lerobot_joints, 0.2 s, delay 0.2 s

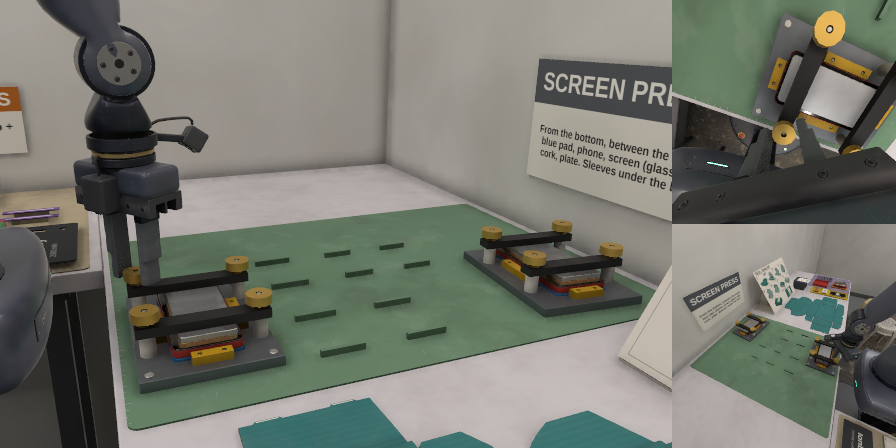R joints -5 20 136 0 24 -34, 268 18 65, 0 0 -100, 61 -79 0, 33. Torso joints 523. Base. Camera 236 -635 320, 37 88 -31, 92 -38 1
{"j1.pos": -4.6, "j2.pos": 20.5, "j3.pos": 135.7, "j4.pos": 0.5, "j5.pos": 23.6, "j6.pos": -33.5, "grip.pos": 30, "t1.pos": 523.4, "forward.pos": 0.0, "left.pos": 0.0, "turn_left.pos": 0.0}

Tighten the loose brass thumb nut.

{"j1.pos": -4.6, "j2.pos": 20.6, "j3.pos": 135.6, "j4.pos": 0.6, "j5.pos": 23.8, "j6.pos": -88.4, "grip.pos": 30, "t1.pos": 523.4, "forward.pos": -0.1, "left.pos": -0.2, "turn_left.pos": 0.0}
